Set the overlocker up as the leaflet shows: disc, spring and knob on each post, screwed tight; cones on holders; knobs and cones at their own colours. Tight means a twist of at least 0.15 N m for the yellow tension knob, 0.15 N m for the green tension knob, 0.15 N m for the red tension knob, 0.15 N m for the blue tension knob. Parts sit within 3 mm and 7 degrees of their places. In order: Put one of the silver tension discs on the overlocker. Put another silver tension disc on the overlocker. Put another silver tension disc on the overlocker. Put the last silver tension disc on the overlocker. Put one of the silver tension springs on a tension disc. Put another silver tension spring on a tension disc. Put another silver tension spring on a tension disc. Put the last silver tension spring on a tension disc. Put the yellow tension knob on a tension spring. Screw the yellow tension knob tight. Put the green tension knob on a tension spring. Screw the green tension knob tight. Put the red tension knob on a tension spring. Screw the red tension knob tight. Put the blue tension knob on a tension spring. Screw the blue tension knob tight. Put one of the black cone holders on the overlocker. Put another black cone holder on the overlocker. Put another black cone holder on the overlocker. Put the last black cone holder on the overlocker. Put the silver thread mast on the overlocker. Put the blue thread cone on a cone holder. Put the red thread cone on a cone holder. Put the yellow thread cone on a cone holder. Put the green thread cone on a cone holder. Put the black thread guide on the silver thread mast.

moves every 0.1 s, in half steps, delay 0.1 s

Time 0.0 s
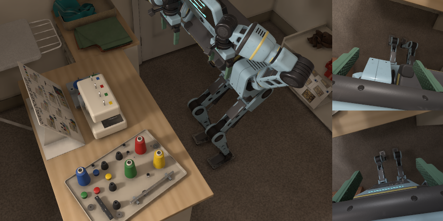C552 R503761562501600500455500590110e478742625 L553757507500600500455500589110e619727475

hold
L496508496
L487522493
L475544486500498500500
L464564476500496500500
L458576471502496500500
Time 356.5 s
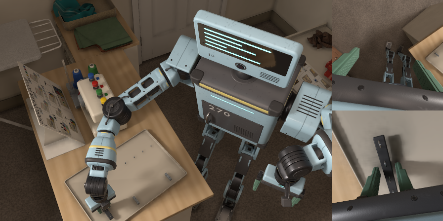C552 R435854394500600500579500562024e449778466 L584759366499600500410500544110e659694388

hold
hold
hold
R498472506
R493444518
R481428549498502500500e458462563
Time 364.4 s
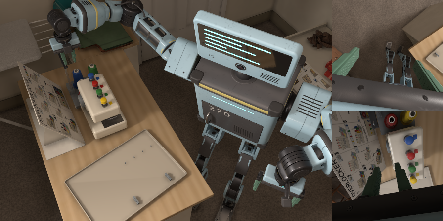C552 R395764523499600500589500545029e461726561 L584759366499600500410500544110e659694388

hold
hold
hold
hold
hold
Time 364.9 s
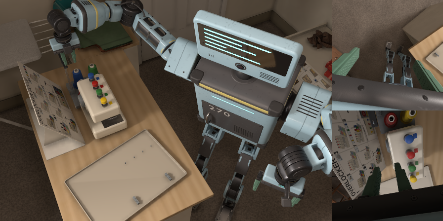C552 R395765522500600500589500545029e461726561 L584759366499600500410500544110e659694388

hold
hold
hold
hold
hold
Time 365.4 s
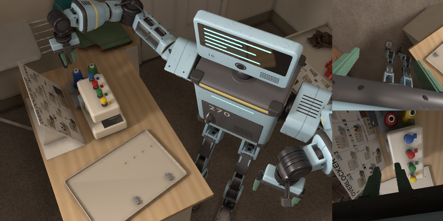C552 R395765522500600500589500545029e461726561 L584759366499600500410500544110e659694388

done
